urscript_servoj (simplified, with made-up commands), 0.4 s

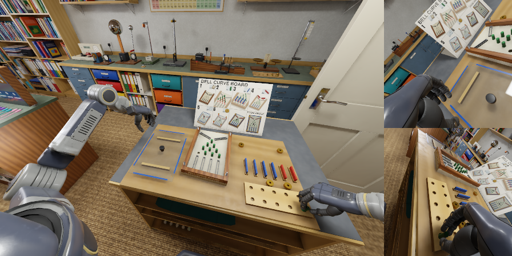R joints 97 54 -73 103 91 -90 -55, 367 -345 51, 3 5 -100, 56 83 6, 10, tips 15 33 124, 24 58 126, 7 58 125, -10 41 66, -21 40 59. L joints 61 72 -58 84 74 -82 -12, 551 333 152, 0 0 -100, -91 42 0, 39, tips 15 -20 124, 21 -74 125, 4 -74 125, -12 -74 122, -28 -76 109. Torso joints 553. Base. Camera 116 18 563, 74 16 -65, 21 -98 0
right: servoj([1.6899, 0.9349, -1.2673, 1.8001, 1.5834, -1.5706, -0.9636])
right: rq_move(229)
right: set_thumb([0.015, 0.033, 0.124])
right: set_index([0.024, 0.058, 0.126])
right: set_middle([0.007, 0.058, 0.125])
right: set_ring([-0.010, 0.041, 0.066])
right: set_little([-0.021, 0.040, 0.059])
left: servoj([1.0725, 1.2632, -1.0183, 1.4737, 1.2991, -1.4253, -0.2034])
left: rq_move(151)
left: set_thumb([0.015, -0.020, 0.124])
left: set_index([0.021, -0.074, 0.125])
left: set_middle([0.004, -0.074, 0.125])
left: set_ring([-0.012, -0.074, 0.122])
left: set_little([-0.028, -0.076, 0.109])
set_torso([0.553])
set_base([0.000, 0.000, 0.0000])

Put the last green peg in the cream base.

right: servoj([1.6901, 0.9342, -1.2678, 1.8018, 1.5824, -1.5705, -0.9629])
right: rq_move(255)
right: set_thumb([0.015, 0.036, 0.123])
right: set_index([0.024, 0.052, 0.126])
right: set_middle([0.007, 0.054, 0.124])
right: set_ring([-0.010, 0.041, 0.065])
right: set_little([-0.022, 0.040, 0.058])
left: rq_move(150)
left: set_thumb([0.015, -0.019, 0.124])
left: set_little([-0.028, -0.077, 0.109])
